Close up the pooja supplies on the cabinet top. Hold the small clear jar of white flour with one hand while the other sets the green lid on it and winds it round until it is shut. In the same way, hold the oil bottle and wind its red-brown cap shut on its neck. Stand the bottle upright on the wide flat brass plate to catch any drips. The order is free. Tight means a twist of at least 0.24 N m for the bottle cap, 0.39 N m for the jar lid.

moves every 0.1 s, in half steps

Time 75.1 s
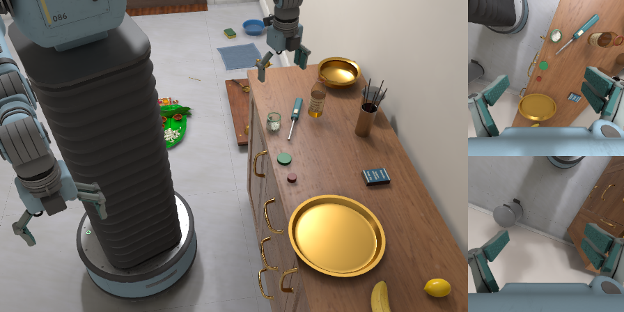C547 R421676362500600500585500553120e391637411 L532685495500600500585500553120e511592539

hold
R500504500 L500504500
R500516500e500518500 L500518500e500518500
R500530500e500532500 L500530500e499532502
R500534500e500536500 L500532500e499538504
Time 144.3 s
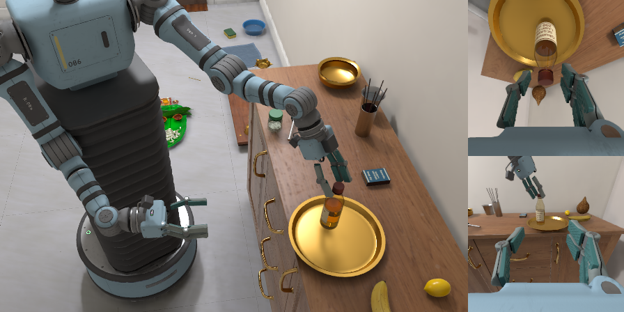C547 R479728404600500507507500400076e385711445 L563714421543582462566500575054e496678484

L483470514
L479460519
L476454519
L476458519
R500500500 L482468516
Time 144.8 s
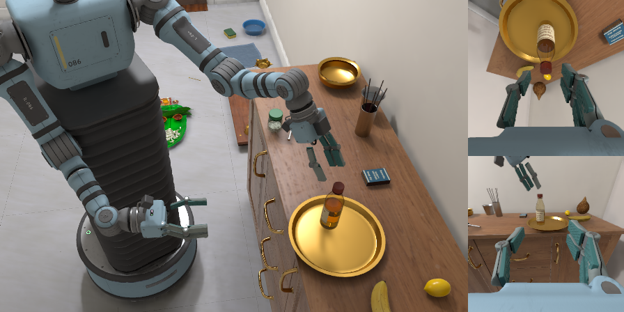C547 R479728404600500507507500400076e385711445 L558704426543581461566500575054e496683487

L488478511
L495486506
L497492503502500501500
hold
L498500499
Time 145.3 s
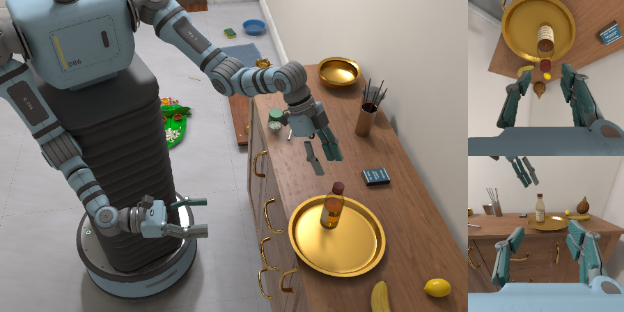C547 R479728404600500507507500400076e385711445 L557701427543582462566500575054e496683488

hold
hold
hold
hold
hold
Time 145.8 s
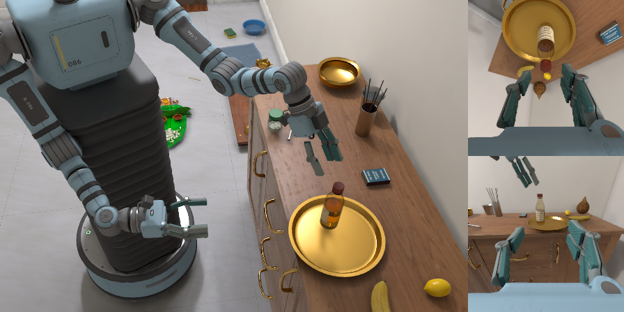C547 R479728404600500507507500400076e385711445 L556701427543582462566500575054e496683488

hold
hold
hold
hold
hold
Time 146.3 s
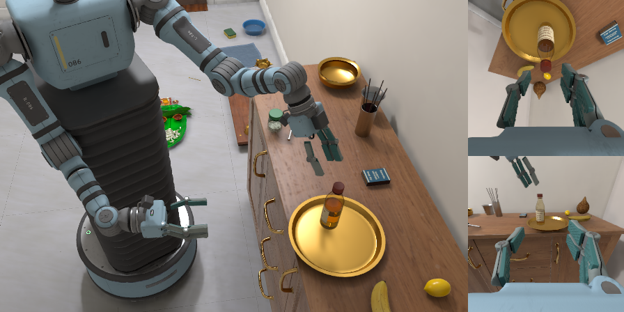C547 R479728404600500507507500400076e385711445 L556701427543582462566500575054e496683488

done
